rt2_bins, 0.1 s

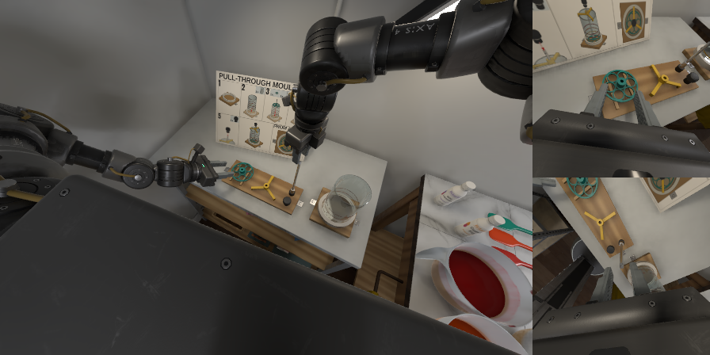R 470 57 258, 0 0 -100, 92 -39 0, 30. L 438 313 90, 67 -46 -58, -57 -82 0, 47. Base. Head 21 59. Camera 114 25 706, 48 19 -86, 36 -93 0

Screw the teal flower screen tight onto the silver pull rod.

0 128 128 128 128 128 128 184 128 128 127 128 128 128 153 128 128 128 128 128
